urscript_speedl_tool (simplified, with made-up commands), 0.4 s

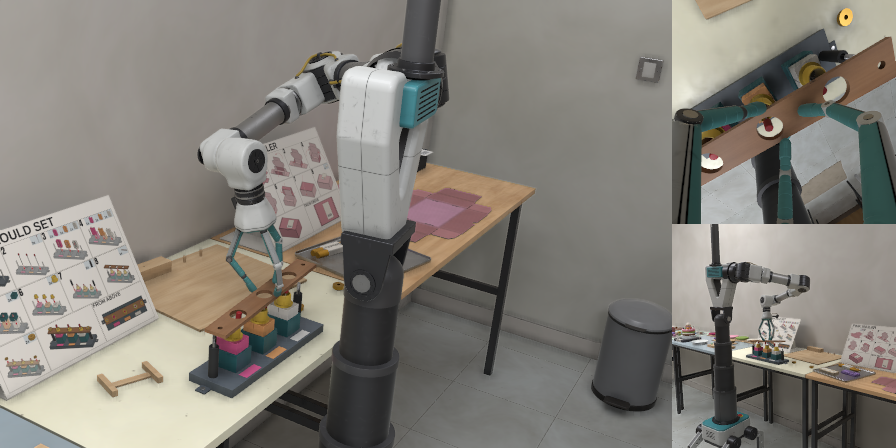R -78 750 1591, 22 97 10, 97 -22 1, 46, tips 0 -31 199, 22 13 198, -27 18 199. Base. Camera 1705, 3 35 94, 100 -9 0

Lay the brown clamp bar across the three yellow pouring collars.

speedl(in_tool([-0.007, -0.008, 0.011, 0.04, -0.06, -0.01]), a=5)
rq_move(209)
set_thumb([0.000, 0.000, 0.000])
set_index([0.000, 0.000, 0.000])
set_middle([-0.001, -0.003, 0.001])
set_base([0.000, 0.000, 0.000])
